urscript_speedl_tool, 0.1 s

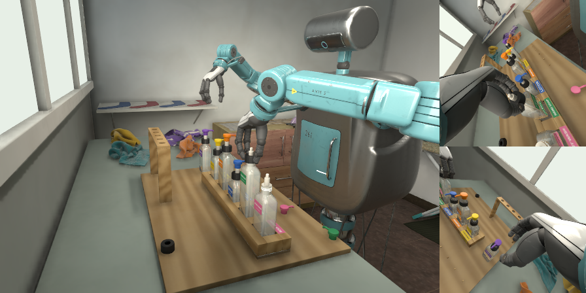R -19 135 1144, 12 98 -16, -79 0 -61, 44, tips 15 17 124, 24 77 125, 6 76 126. L 85 229 696, 0 100 0, 50 0 -87, 26, tips 17 -25 124, 24 -66 125, 6 -65 124. Base. Camera 447, 0 28 96, 100 -2 0

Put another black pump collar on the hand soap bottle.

speedl(in_tool([0.000, 0.000, 0.000, 0.00, 0.00, 0.00]), a=5) # right
rq_move(138) # right
set_thumb([0.000, 0.000, 0.000]) # right
set_index([0.000, 0.000, 0.000]) # right
set_middle([0.000, 0.000, 0.000]) # right
speedl(in_tool([0.001, -0.005, 0.001, 0.01, 0.01, 1.85]), a=5) # left
rq_move(227) # left
set_thumb([0.000, 0.000, 0.000]) # left
set_index([0.000, 0.000, 0.000]) # left
set_middle([0.000, 0.000, 0.000]) # left
set_base([0.000, 0.000, 0.00])
